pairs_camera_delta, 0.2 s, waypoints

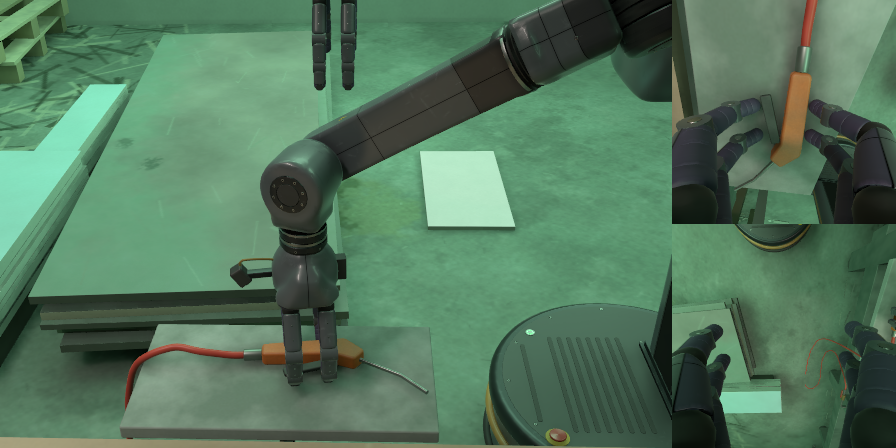R 1 -269 1315, 2 86 51, -4 51 -86, 151, tips 22 -87 176, 22 87 176, -22 87 176, -22 -87 176. L -37 177 1083, 2 86 51, -11 -51 85, 61, tips 22 40 175, 22 -39 175, -22 -38 175, -22 39 175. Camera 724, -2 -86 -51

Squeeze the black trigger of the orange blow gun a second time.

R: position x=+0 y=+0 z=+0 | L: position x=+0 y=+0 z=+0 grip=+20 thumb thumb_x=+0 thumb_y=+9 thumb_z=+1 index index_x=+0 index_y=-11 index_z=+0 middle middle_x=+0 middle_y=-10 middle_z=+1 ring ring_x=+0 ring_y=+10 ring_z=+1
